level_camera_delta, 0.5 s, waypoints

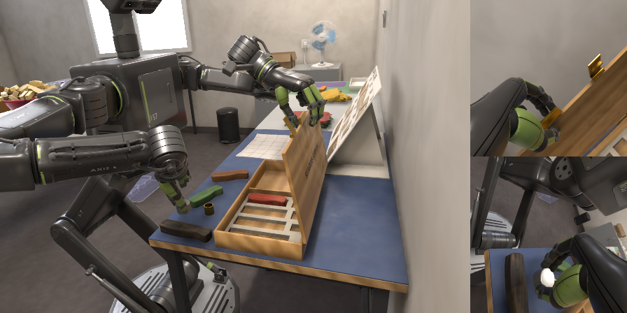R -163 372 659, 20 96 19, -46 -8 88, 26, tips 15 26 125, 23 65 125, 6 69 125, -10 43 56, -22 42 51. L 140 214 706, 27 95 -17, -77 31 56, 22, tips 16 -29 124, 24 -67 125, 6 -66 124, -10 -41 64, -21 -39 58. Base. Camera 446, -3 37 93, 100 9 0

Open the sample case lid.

R500500500500500500485t500509498i499497499m500495498r500500500l501500500 L563500477505497508505t499504501i500499500m500498501r500500502l500500502 B500500500
